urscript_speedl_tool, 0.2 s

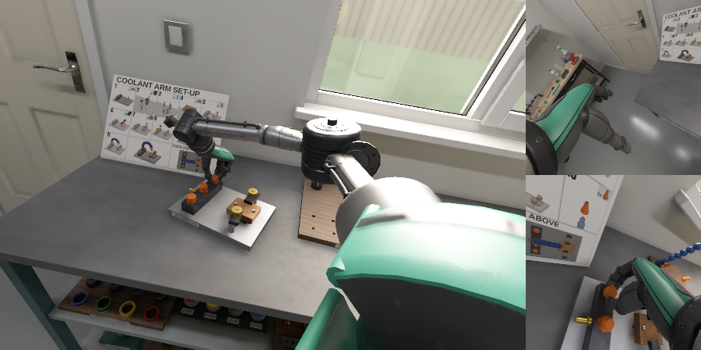R -92 417 617, -1 100 0, 61 0 79, 17, tips 11 29 124, 24 60 125, 6 61 125, -10 41 57, -22 42 51. L -357 -2 225, 0 100 0, 80 0 -60, 96, tips 15 12 123, 21 -106 124, 4 -106 125, -13 -107 122, -28 -104 102. Base. Head -53 26. Camera 487, 8 53 84, 99 -14 0

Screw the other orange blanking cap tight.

speedl(in_tool([-0.003, 0.006, 0.001, -0.02, 0.03, 1.74]), a=5) # right
rq_move(248) # right
set_thumb([0.008, 0.008, 0.000]) # right
set_index([0.001, 0.007, 0.004]) # right
set_middle([0.000, 0.000, 0.000]) # right
set_ring([-0.004, 0.007, -0.008]) # right
set_little([0.000, 0.000, 0.000]) # right
speedl(in_tool([0.000, 0.000, 0.000, 0.00, 0.00, 0.00]), a=5) # left
rq_move(0) # left
set_thumb([0.000, 0.000, 0.000]) # left
set_index([0.000, 0.000, 0.000]) # left
set_middle([0.000, 0.000, 0.000]) # left
set_ring([0.000, 0.000, 0.000]) # left
set_little([0.000, 0.000, 0.000]) # left
set_base([0.000, 0.000, 0.00])
set_head([0.00, 0.00])
